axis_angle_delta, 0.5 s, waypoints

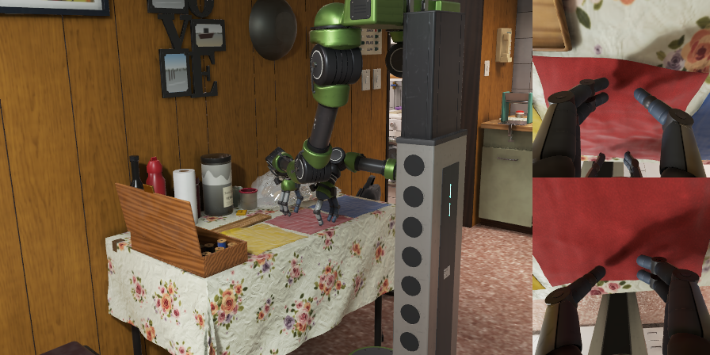R 337 -101 25, 0 0 -100, -10 -99 0, 43, tips 0 -31 145, 12 30 147, -12 30 147. L 519 -120 28, 0 0 -100, -11 -99 0, 35, tips 0 27 146, 12 -25 147, -12 -25 147. Base. Camera -782 1545 647, 64 -74 -22, -76 -65 -3

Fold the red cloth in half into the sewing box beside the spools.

right position: 0.1 0.1 -0.5; rotation: 0.07 0.10 -0.99 0.5; thumb: 0.0 0.0 0.0
left position: 0.0 0.0 -0.7; rotation: 0.07 0.13 0.99 0.5; gripper: 4.4; thumb: 0.0 0.5 0.0; index: 0.0 -0.4 0.0; middle: 0.0 -0.5 0.0
